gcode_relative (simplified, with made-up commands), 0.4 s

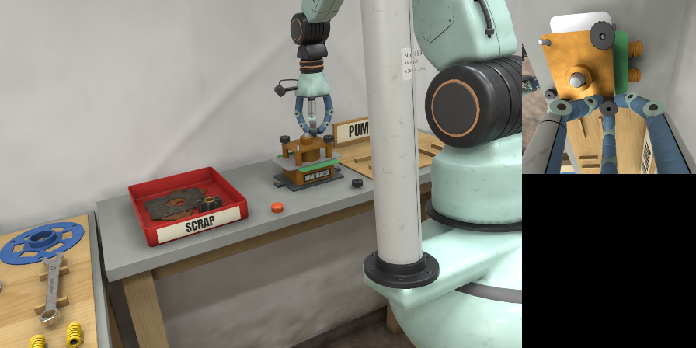R 454 -1 110, -1 0 -100, 83 -56 -1, 19, tips 0 -18 146, 15 8 146, -15 9 146. Base. Camera -411 515 408, 86 -35 -38, -41 -91 -9

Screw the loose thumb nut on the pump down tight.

G91 G1 X0.3 Y0.0 Z-0.1 A-0.5 B0.1 C-51.3 S4.5
